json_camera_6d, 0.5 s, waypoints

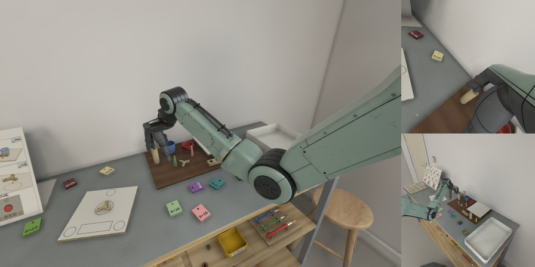R -167 72 714, 4 89 46, -68 -31 66, 115, tips 19 -12 147, 30 119 151, 8 124 150, -13 48 80. Base. Camera 500, -5 -89 -46
{"arm": {"position": [-0.167, 0.072, 0.714], "rotation": [-0.729, 0.344, -0.592, -0.683, -0.311, 0.661], "gripper": 0.115, "thumb": [0.019, -0.012, 0.147], "index": [0.030, 0.119, 0.151], "middle": [0.008, 0.124, 0.150], "ring": [-0.013, 0.048, 0.080]}, "base": [0.000, 0.000, 0.000]}

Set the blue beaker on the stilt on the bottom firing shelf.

{"arm": {"position": [-0.165, 0.059, 0.732], "rotation": [-0.804, 0.305, -0.510, -0.593, -0.349, 0.726], "gripper": 0.098, "thumb": [0.019, 0.001, 0.149], "index": [0.031, 0.115, 0.150], "middle": [0.008, 0.116, 0.150], "ring": [-0.013, 0.048, 0.080]}, "base": [0.000, 0.000, 0.000]}
